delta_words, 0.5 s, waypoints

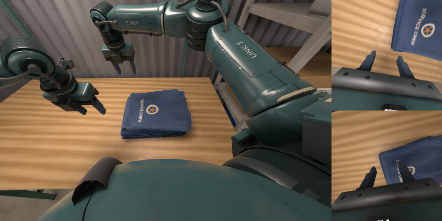R -183 272 488, 1 97 24, 100 -2 2, 60. L -259 300 263, 2 98 21, 100 -2 1, 59. Base. Head -26 49. Camera 1322, 0 75 66, 100 0 0

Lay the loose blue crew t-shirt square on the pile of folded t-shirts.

R right 17 up 37 near 11 tipnear 2 cw 1 tipleft 1 L left 39 up 23 near 25 tipnear 2 tipleft 1 B500500500
